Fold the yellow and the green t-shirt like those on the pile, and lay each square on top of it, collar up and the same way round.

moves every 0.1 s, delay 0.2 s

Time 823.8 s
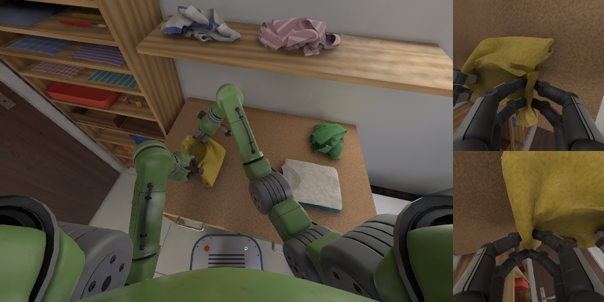C557 R470643361451587506468489406002t518492645i518510645m482504643r482495643e530617291 L463645325511592538475540412001t519508644i518492643m482491644r482508644e447618231 E500557

B458481474
B470487481
B484493489
B493493494
B494485494
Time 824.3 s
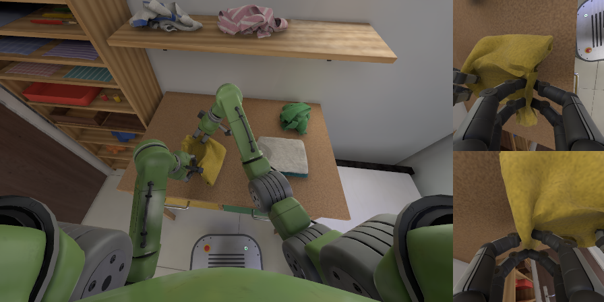C557 R470643363451587507468489406002t518492645i518510645m482504643r482495643e528617294 L462645327510592539475540412001t519508644i518492643m482491644r482508644e447619234 E500557

B491475490
B490474489
B493482492
hold
hold
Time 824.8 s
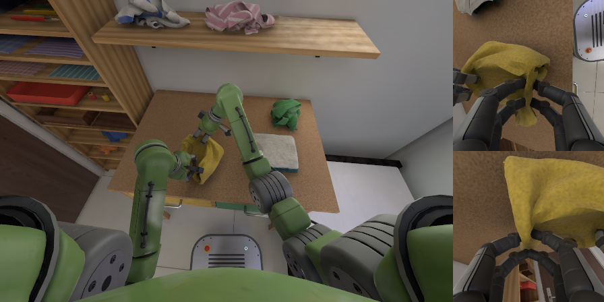C557 R470643361451587506468489406002t518492645i518510645m482504643r482495643e530617291 L463645326511592538475540412001t519508644i518492643m482491644r482508644e447619231 E500557

B500500500
B500498499
B499497499
B498495498
B497494498
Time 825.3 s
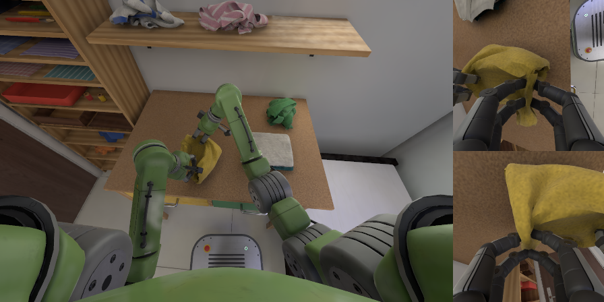C557 R471644361452588506468489406002t518492645i518510645m482504643r482495643e532617291 L464646326511592538475540412001t519508644i518492643m482491644r482508644e450619231 E500557

B497493497
B497493497
B498493497
B497492497
B497491496
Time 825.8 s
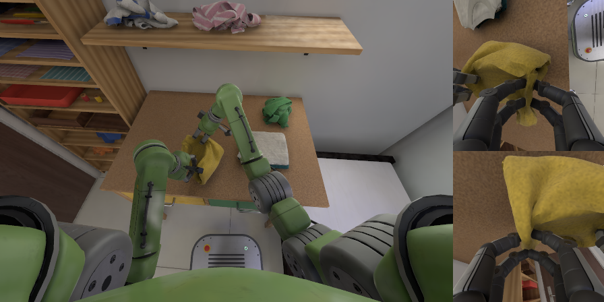C557 R470643362452587506468489406002t518492645i518510645m482504643r482495643e530617292 L463645326511592538475540412001t519508644i518492643m482491644r482508644e448619232 E500557

B496491496
B496491496
B496490496
B497490496
B496490496
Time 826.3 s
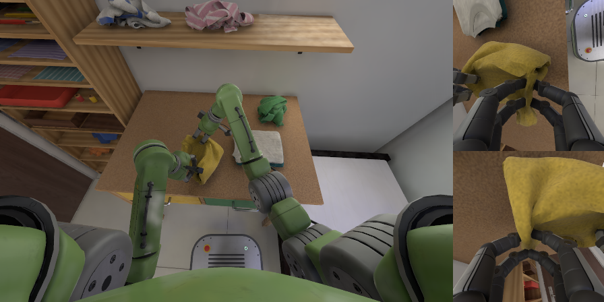C557 R470643362452587506468489406002t518492645i518510645m482504643r482495643e530617292 L463645326511592538475540412001t519508644i518492643m482491644r482508644e448619232 E500557

B496490495
B496489495
B496490495
B496490496
B496490496
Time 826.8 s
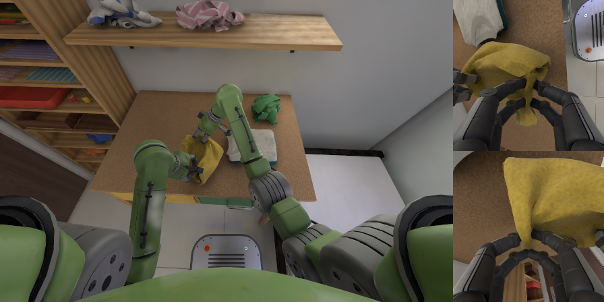C557 R470643362452587506468489406002t518492645i518509645m482504643r482495643e530617292 L463645326511592538475540412001t519508644i518492643m482491644r482508644e448619232 E500557

B496490496
B496491496
B497491496
B497492496
B497492497
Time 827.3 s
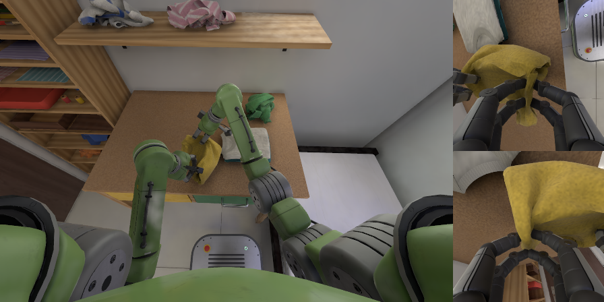C557 R470643362452587506468489406002t518492645i518509644m482504643r482495643e530617292 L463645326511592538475540412001t519508644i518492643m482491644r482508644e448619232 E500557

B497493497
B498493497
B498494498
B498495498
B498496498
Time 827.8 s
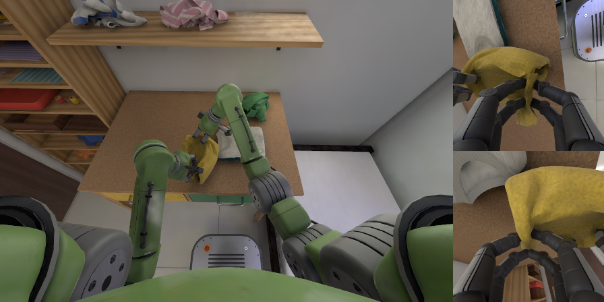C557 R470643362452587506468489406002t518492645i518509644m482504643r482495643e530617292 L463645326511592538475540412001t519508644i518492643m482491644r482508644e448619232 E500557

hold
B499498499
hold
hold
hold
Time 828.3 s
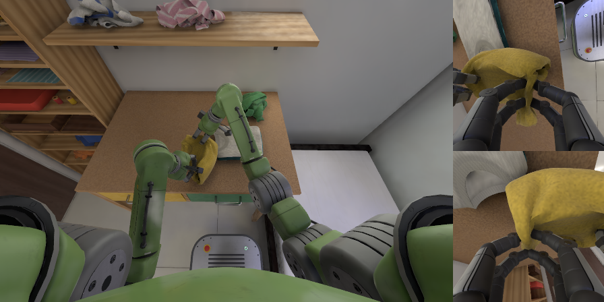C557 R470643362452587506468489406002t518492645i518509644m482504643r482495643e530617292 L463645326511592538475540412001t519508644i518492643m482491644r482508644e448619232 E500557

hold
hold
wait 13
R507499504501499500500 L508499504500499499500
R513499510502499500500 L516499509500498498500
R516499513503499500500 L520499512501498497500
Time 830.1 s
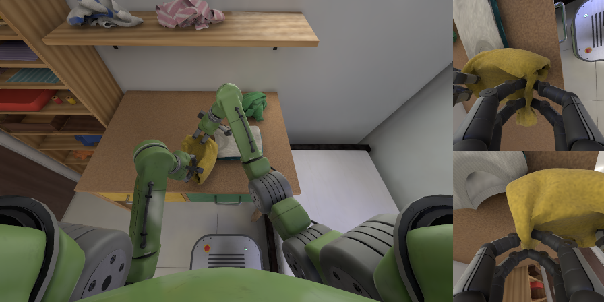C557 R470643362452587506468489406002t518492645i518509644m482504643r482495643e530617292 L463645326511592538475540412001t519508644i518492643m482491644r482508644e447619233 E500557

R516498513503499501500 L520498512501499497500
R515498513503498501500 L520498512501499497500
R515498512503498500500 L519498511501498497500
R515498512503499500500 L519498511501498497500
R515498513503499500500 L520498512501498496500
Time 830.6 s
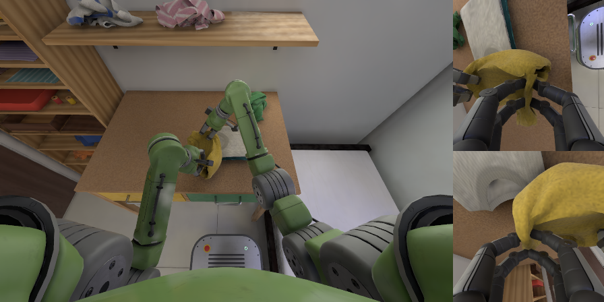C557 R478643369451586509471493405002t518492645i518509644m482504643r482495643e533616295 L473645333514591539480541411001t519508644i518492643m482491644r482508644e447619240 E500557

R515499513503498500500 L520498512501498496500
R516498513503498500500 L519498512501498497500m500531481
R515498512503499500500 L519498511501499497500
R515498512503499500500 L520499511501499497500r500470482
R515499512503499500500 L520499511501498496500
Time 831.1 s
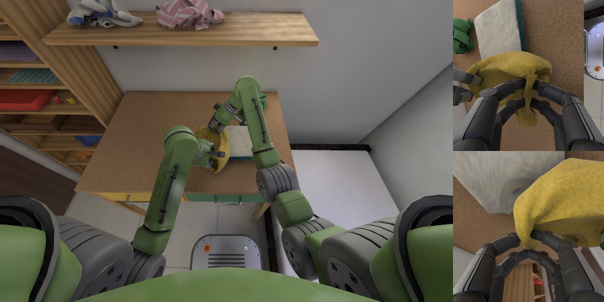C557 R486643376450586511474497404002t518492645i518509644m482504643r482495643e536615299 L483645340517590540486543411001t519508644i518491643m482491644r482508644e449619248 E500557

R515499512503499500500 L519498512501498497500
R515498513503498500500 L519498512501498497500
R515498513503498500500 L520498511501498497500
R515498513503499501500 L520499511501498496500
R515499512503499501500 L519498511501499496500
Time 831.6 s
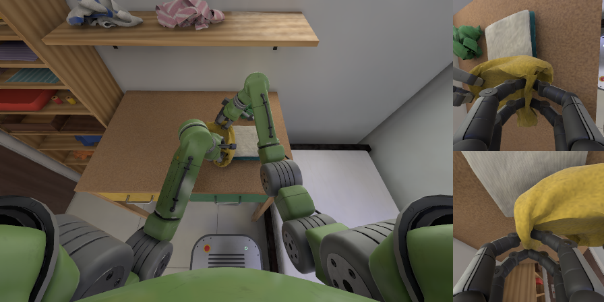C557 R494642383450585514476502403002t518492645i518509644m482504643r482495643e539614303 L493644346520588542492544411001t519508644i518491643m482491644r482508644e452619255 E500557

R515498512503499500500 L519498511501499497500t500481490
R514498512503499500500 L519498511501498497500
R514498513503499500500 L519499511501498496500i500528483
R514499513503498500500 L519499511501498496500i500529483
R515498513504498500500 L520498511501498497500
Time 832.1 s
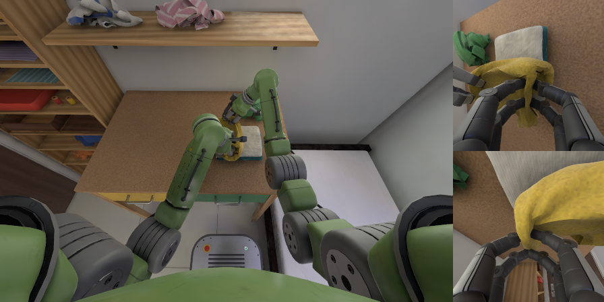C557 R501642390448584516478506403002t518492645i518509644m482504643r482495643e542612307 L503644353524587544498545411001t519508644i518491644m482491645r482508644e456618262 E500557

R514498511 L518498510501499497500t500481489
R509499506502499500500 L512498506m500532481r500470482
hold
R499499499501500500500 L500498498500500499500
R498498499 Lr500469481
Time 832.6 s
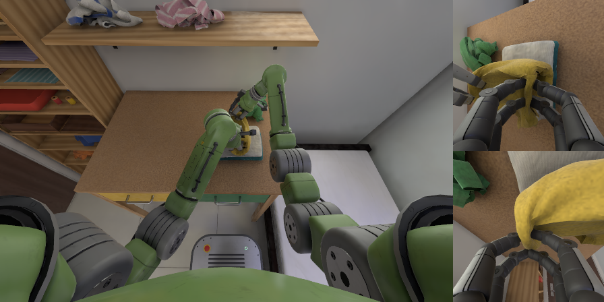C557 R507642395448583518481509402002t519492645i518509644m482504643r482495643e544611309 L511644358526586545501546411001t519508644i518491644m482491645r482508644e459618267 E500557

Lm500532480
Le504524508
Le504524508
hold
hold
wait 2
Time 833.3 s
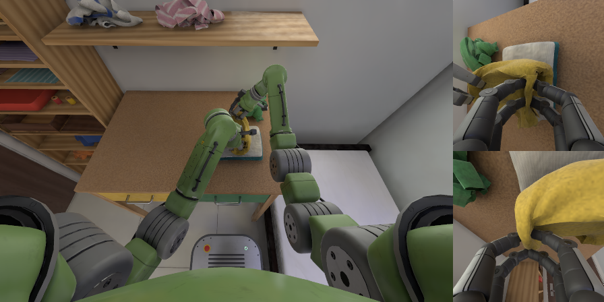C557 R507641396448583519480510402002t519492645i518509644m482504643r482495643e545611310 L511644358526586545502546411001t519508644i518491644m482491645r482508644e459618267 E500557

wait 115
R499490499501501500500 L500490498501501499500
R499482499 L500481498502501498500
R498478499500501500500 L500477498503501497500
R498480499500502500500 L500480498503502497500
R500482499 L500482498502502498500
R502483499500501500500 L502484498502502498500
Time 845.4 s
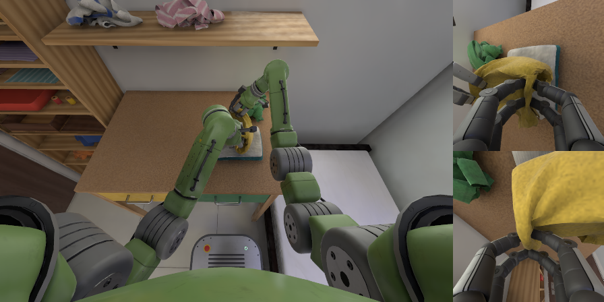C557 R507634396448583520478510403002t519492645i518509644m482504643r482495643e544608310 L511636358530583547502549413001t519508644i518491644m482491645r482508644e459616267 E500557

R507485500500501499500 L508485498502502497500
R512486500500502499500 L513486498502502497500
R516488499500502499500 L518487498
R518489499 L520489498502501498500
R513493499500501499500 L514493498501501498500
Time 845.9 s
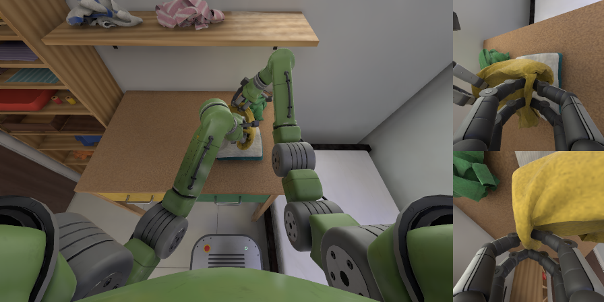C557 R511627396450584521475510404002t518492645i518509644m482504643r482495643e546604311 L515630358534581549502551414001t519508644i518491644m482491645r482508644e461614268 E500557

hold
L500498498i500530482e503516507
Le503516506
hold
hold
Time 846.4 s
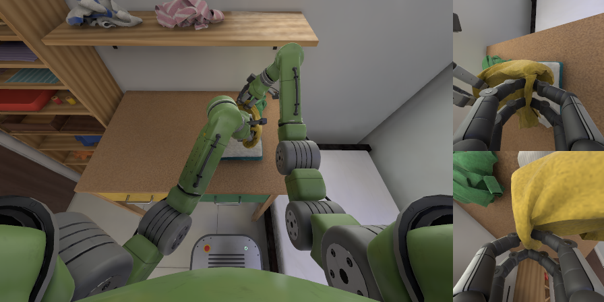C557 R516625396451584521474510404002t518492645i518509644m482504643r482495643e547603311 L519628359535580549502552414001t519508644i518491644m482491645r482508644e462613269 E500557

hold
hold
hold
hold
hold
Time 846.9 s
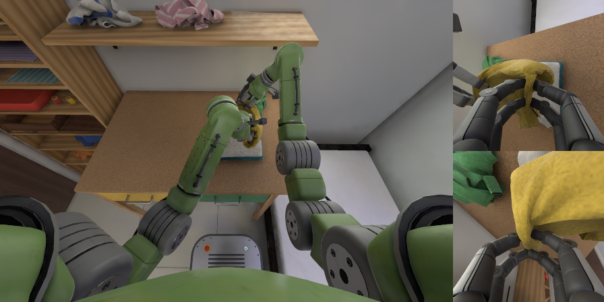C557 R516625396451585521474510404002t518492645i518509644m482504643r482495643e547603311 L519628359535580549502552414001t519508644i518491644m482491645r482508644e462613269 E500557

hold
hold
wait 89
R511500500 L511500498501501499500
R522501500 L523501498
R526503500 L527502499500501499500
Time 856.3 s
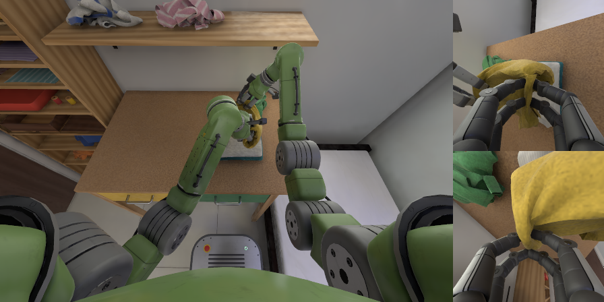C557 R518625396451585521474510404002t518492645i518509644m482504643r482495643e548603311 L521628359536579549502552415001t519508644i518491644m482491645r482508644e462614269 E500557

R524505500 L525503499500501498500
R519506500 L520505498500502498500
R515506500 L515506498
R510508499 L510508497500501498500
R506511499 L507510497
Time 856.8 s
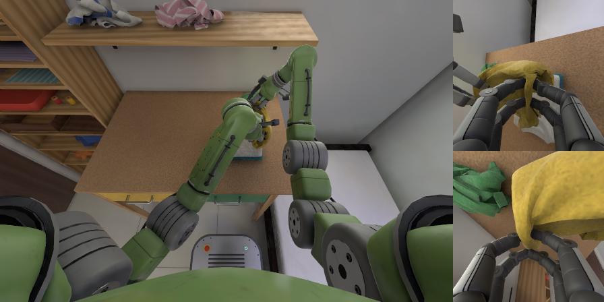C557 R528628396451584521474509404002t518492645i518509644m482504643r482495643e553603311 L531630359538579548502552414001t519508644i518491644m482491645r482508644e466613272 E500557

R503515499 L504515498501501499500
R501518499 L503518498
R496518499501500500500 L498517498
R491515499 L493513498500500500500
R484510499502500500500 L486510497
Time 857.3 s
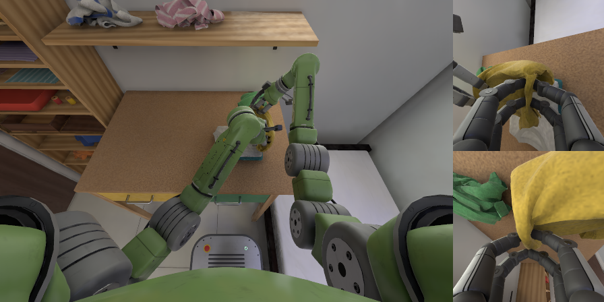C557 R531635396451584521474509404002t518492645i518509644m482504643r482495643e554607310 L534638359539578549502552415001t519508644i518491644m482491645r482508644e466617271 E500557

R479509499 L481509497500500501500
R477509499502500499500 L479509498500499501500
R479509499502500499500 L480509498500499502500
R480511498502500500500 L482510497500499502500
R481511498503500500500 L483510497500499503500
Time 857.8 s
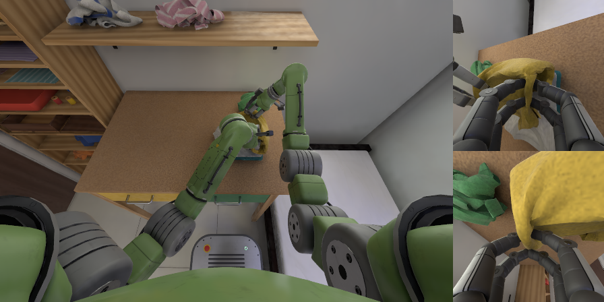C557 R523641396452584523474512404002t518492645i518509644m482504643r482495643e550612308 L527644359537579549502552415001t519508644i518491644m482491645r482508644e462619267 E500557

R482511498 L484511497500499503500
R482511498503500500500 L484511497500499503500
R483512498503500500500 L484512497500498503500
R484513498503500499500 L485513497500498503500
R484514499 L486514498500498503500
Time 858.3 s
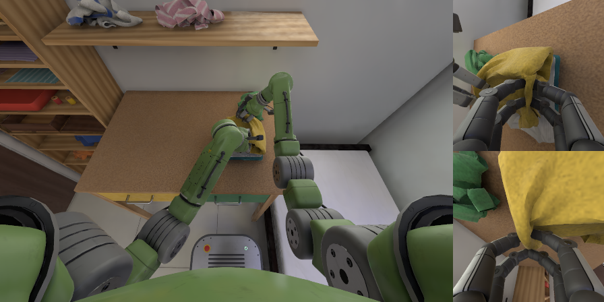C557 R514647396452584526474515405002t518492645i518509644m482504643r482495643e546617305 L518650359532581550502552415001t519508644i518491644m482491645r482508644e459621264 E500557

R484514499502500500500 L487514498500498503500
R485515499503500500500 L487514498500498504500
R487514499503500500500 L488514498500498504500
R491509499 L492509498
hold
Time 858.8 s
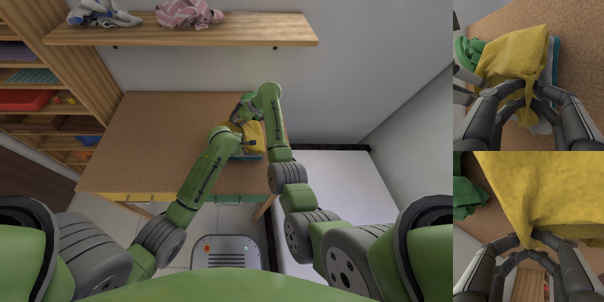C557 R507655396453583529475519405002t518492645i518509644m482504643r482495643e543621302 L511657359525583551502552415001t519508644i518491644m482491645r482508644e457623262 E500557

R498500499501500500500 L499500498
hold
hold
hold
hold
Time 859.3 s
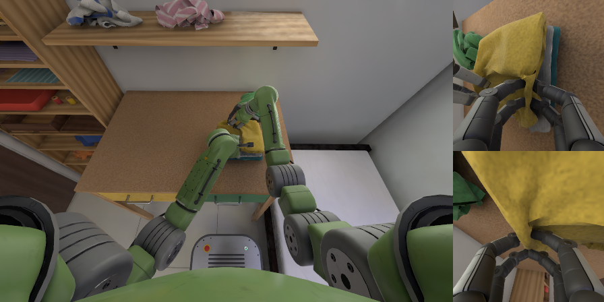C557 R506657396453583530475520405002t519492645i518509644m482504643r482495643e543621302 L509659359523583551502552415001t519508644i518491644m482490645r482508644e457624261 E500557

R499495500 L500494498500500502500
R499490499 L500489497500499503500
R499487499 L501487497500498504500
R499487499 L501487497500497504500
R499487500 L501486497500498504500
R499487500 L500487497500498504500
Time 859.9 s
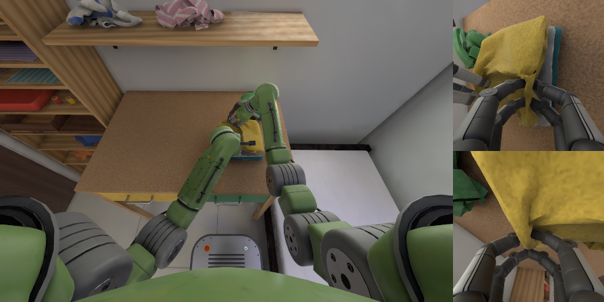C557 R506652396453583530475520405002t519492645i518509644m482504643r482495643e543620303 L509655358518584552502552415001t519508644i518491644m482490645r482508644e458622263 E500557

L500492498
R498496499 L501496498
hold
hold
hold
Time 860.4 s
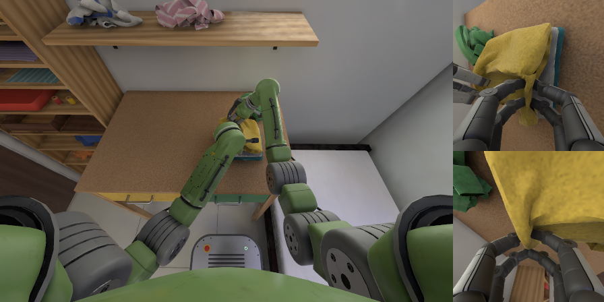C557 R506649396453583530475520405002t519492645i518509644m482504643r482495643e543618303 L509651358513584552502552415001t519508644i518491644m482490645r482508644e460620264 E500557

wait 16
R494500499501498504500 L494500498500498503500
R489501499502496508500 L488501498500496507500
R490502499503495509500 L489502498500496508500
R494504499503495508500 L494504498499496507500
R499507499503497506500 L498507497
R502510499 L502509497
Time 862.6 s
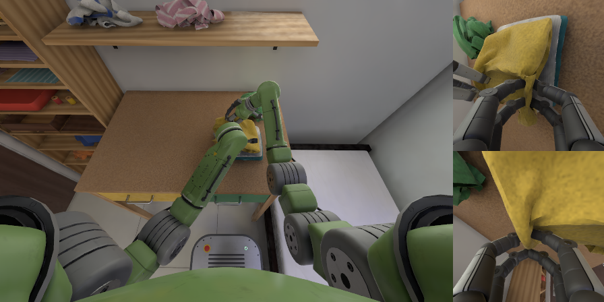C557 R502650396442577529478520404002t519492645i518509644m482504643r482495643e544620303 L505653358502585552502552415001t519508644i518491644m482490645r482508644e461620265 E500557

R503511499502500502500 L504512497
R504511500503500501500 L505512497
R505511499 L505511497
R506510499503500500500 L507510497
R507509500 L508509497
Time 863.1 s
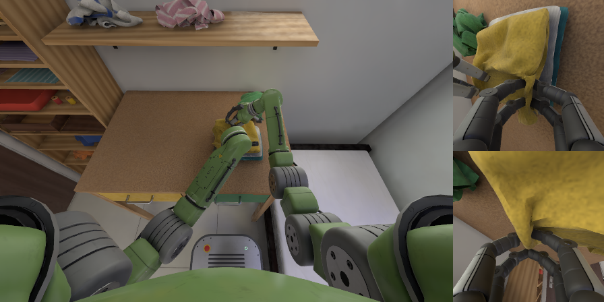C557 R504655396440574530479522405002t519492645i518509644m482504643r482495643e546624301 L507658358501586552502552414001t519508644i518491644m482490645r482508644e462621265 E500557

R507509500502500500500 L508509497
R505506500m500474484 L505505497
L502502497
Le500511500
Le500511500
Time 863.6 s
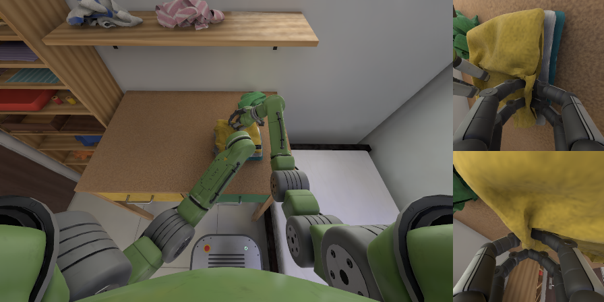C557 R507659396440573532479524405002t519492645i518509644m482504643r482495643e547625299 L510662358501585552502552415001t519508644i518491644m482490645r482508644e463622265 E500557

hold
hold
hold
hold
hold
hold
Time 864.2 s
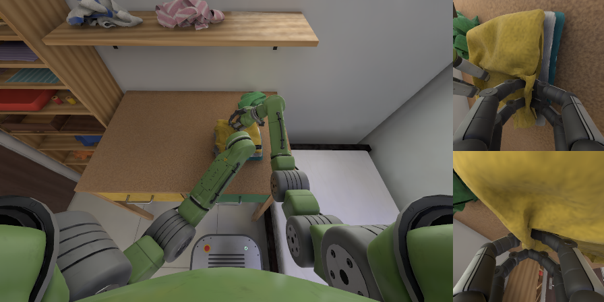C557 R507659396440573532478524405002t519492645i518509644m482504643r482495643e547625300 L510662358501585552502552415001t519508644i518491644m482490645r482508644e463624266 E500557

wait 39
R497504500t500520489i500471484m500477486r500525485 L498502497t500485493i500524488m500526486r500475487
R494507500502500500500t500510495i500483493m500489495r500512494 L495503496500500500500t500488494i500521490m500523488r500478489
R495508500505500499500t500498500i500499500m500504502r500497501 L496502495501500500500t500492496i500516493m500518492r500484493
R496507500508499498500t500494501i500505502m500510503r500491503 L498500495t500501500i500504499m500505498r500497499
R497508501510499498500t500491501i500508502m500511503r500489502 L499500494501501500500t500509502i500494501m500495500r500508501
R497511502510500498500t500494501m500507502r500493502 L499500493502501500500t500508503i500496501r500507502
R497512502510500498500t500494501i500512503m500507501r500493501 L499499494502500500500t500510502i500490501m500489501r500512502
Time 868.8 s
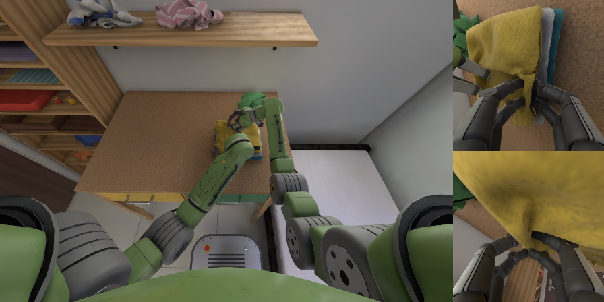C557 R506660397441571537480532407008t519488646i518511645m482510645r482489645e546628297 L509662357501584554502553416003t519508644i518489646m482489646r482508645e461625264 E500557

R497513502509500498500t500497500i500512503 L500499495502500500500t500504501i500496501m500495501r500505501
R498515504508500498500i500514503m500504500r500496500 L500499494502500500500t500504500i500496500m500496501r500505500
R498516506506500499500i500513503 L500500493502500500500
R498517508i500513504 L499501494m500499500
R498518509i500512504 L500501494501500500500
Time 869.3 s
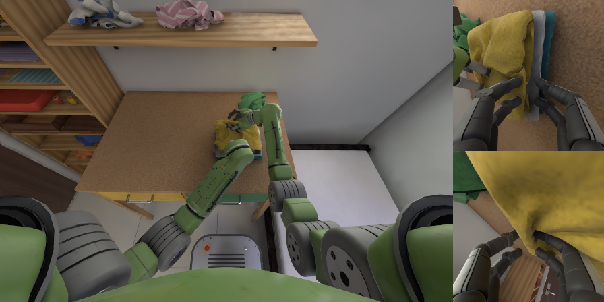C557 R505660400443567548481546414020t519481646i518517645m482519647r482481647e545631295 L509661354501582557502557418022t519519647i518481647m482481647r482519647e459626262 E500557

R498519510 L500502493502500500500
R499518510i500511504 L500501493
R499517509 L499502493501500501500
R499514506t500497500i500518504m500503500r500497500 L499498492502500500500t500503500i500498500m500497500r500502500
R499500502i500521503 L497487491i500497500r500503500
